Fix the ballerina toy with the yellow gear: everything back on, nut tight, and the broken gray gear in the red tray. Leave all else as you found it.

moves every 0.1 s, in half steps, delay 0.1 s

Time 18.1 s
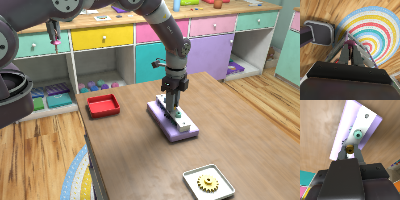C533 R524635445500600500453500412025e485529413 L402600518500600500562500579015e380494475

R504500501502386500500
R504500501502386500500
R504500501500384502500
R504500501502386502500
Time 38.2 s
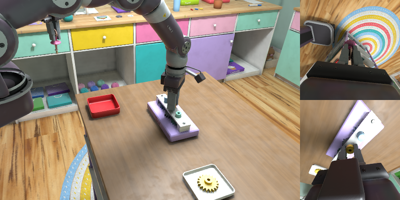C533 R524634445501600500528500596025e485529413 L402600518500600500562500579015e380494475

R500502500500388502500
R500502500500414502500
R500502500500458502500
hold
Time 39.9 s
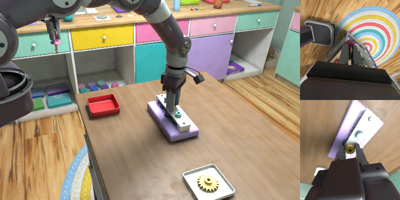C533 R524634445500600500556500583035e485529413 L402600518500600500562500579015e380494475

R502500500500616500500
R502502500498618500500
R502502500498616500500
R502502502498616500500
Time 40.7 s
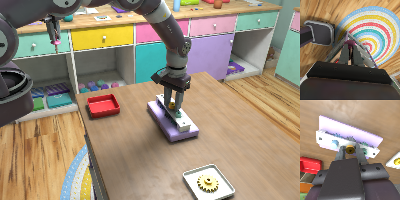C533 R524634445500600500569500427035e485529413 L402600518500600500562500579015e380494475

R502502500498616500500
R502502500500616500500
R502500500500616500500
R502500500500618500500
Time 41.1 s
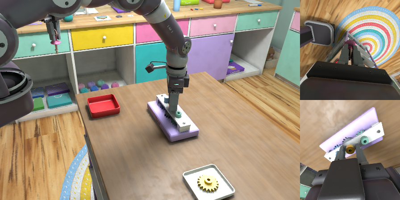C533 R524634445500600500487500401035e485529413 L402600518500600500562500579015e379494475

R502502500500614500500
R502502500500594500500
R502502500498572500465
R502502500498538500500
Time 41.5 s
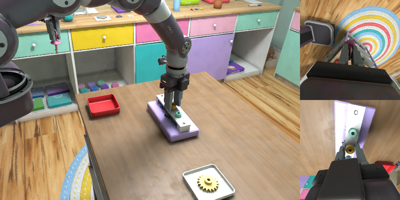C533 R524634445500600501418500442035e485529412 L402600518500600500562500579015e380494475

R502502500500512500500
hold
R502502500500492500500
R502502502500452500500
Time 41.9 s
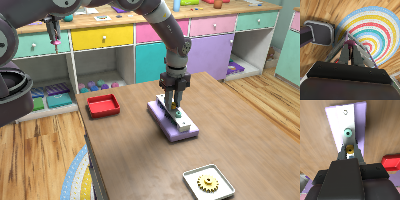C533 R524634445500600500409500458026e485529413 L402600518500600500562500579015e380494475

R502502502502408500500
R502502500502390500500
R502502500502388500500
R502502500502388502500
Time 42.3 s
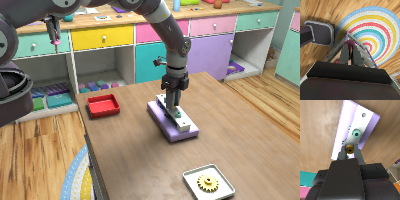C533 R524634445500600500446500416025e485529413 L402600518500600500562500579015e380494475

R502502500500388502500
R502502500500386502500
R502502500502388502500
R502502500502386502500
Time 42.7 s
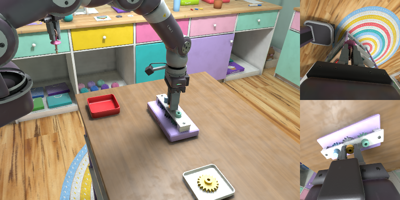C533 R524634445500600500528500404025e485529413 L402600518500600500562500579015e380494475

R502502500500386502500
R502500500500388502500
R502500500500388502500
R502500500500388502500
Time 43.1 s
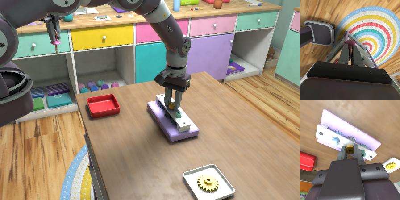C533 R524634445500600500591500459025e485529413 L402600518500600500562500579015e380494475

R502500500500388502500
R502502500500388502500
R502502500500386502500
R502500500500386502500
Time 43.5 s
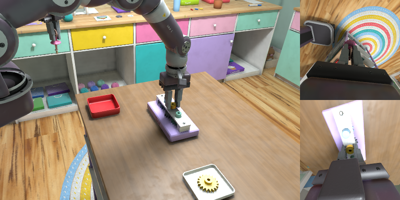C533 R524634445501600500591500542025e485529413 L402600518500600500562500579015e380494475

R502500500500388502500
R502500500500388502500
R502500500500388502500
R502500500500386502500
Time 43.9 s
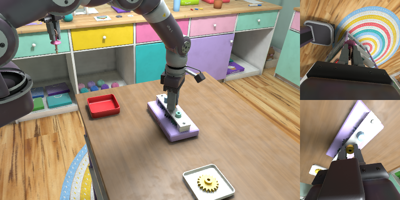C533 R524634445501600500528500596025e485529413 L402600518500600500562500579015e380494475

R502500500500396502500
R502496500500434500500
R502490500
R502488500
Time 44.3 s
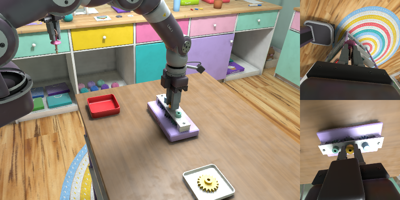C533 R524633445501600500457501590025e484528413 L402600518500600500562500579015e380494475

R502488500
hold
R502498500
hold
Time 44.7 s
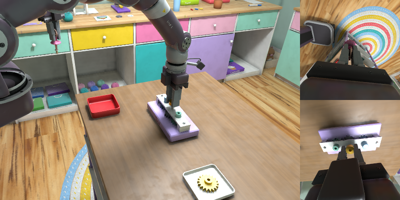C533 R524631445501600500457501591025e484526412 L402600518500600500562500579015e380494475

hold
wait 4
R502488500
R505476495500502502500
R515472481500508502500
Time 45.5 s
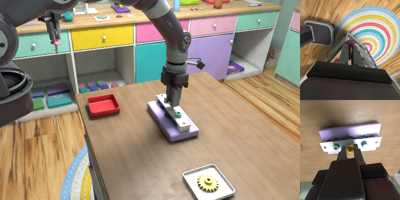C533 R524630445501600500458501591025e484525412 L402600518500600500562500579015e380494475

R528478461500516502500
R544486439500528500500
R553496423500536500500
R558502417500538500500
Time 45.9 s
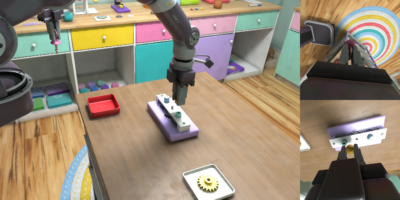C533 R529624437500600500470500595025e487521407 L402600518500600500562500579015e380494475

R560502416498538500500
R559506419498540500500
R555516423498540498500
R544540441498540498500
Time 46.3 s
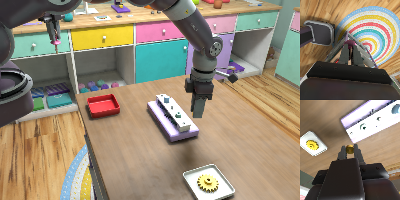C533 R543625417499600500503500600025e495524393 L402600518500600500562500579015e379494475

R531566460500538498500
R519582480500534498500
R509584494500530498500
R502568502500520498500
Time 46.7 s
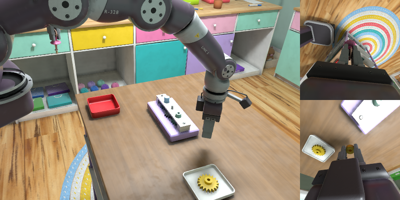C533 R548639409499600500530500595025e499539391 L402600518500600500562500579015e379494475

R503548504500510500500
R503534504500504500500
R502524502
R502512502
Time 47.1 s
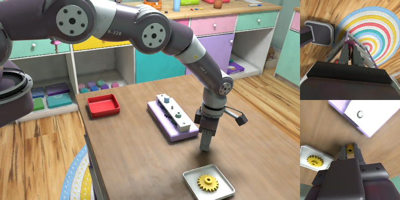C533 R548648409500600500537500593025e499546391 L402600518500600500562500579015e379494475

R500506500
hold
hold
R502504500500500500517
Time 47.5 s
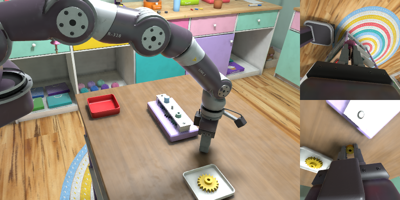C533 R548650409500600500537500593025e499547391 L402600518500600500562500579015e379494475

hold
hold
hold
R502500500
R502490500
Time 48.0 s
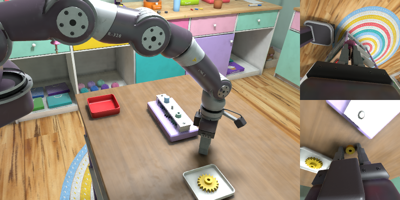C533 R548650409500600500537500593042e499547391 L402600518500600500562500579015e379494475

R502474502500502500512
R502446502500508500500
R500424500500516502500
R498410502500526502500
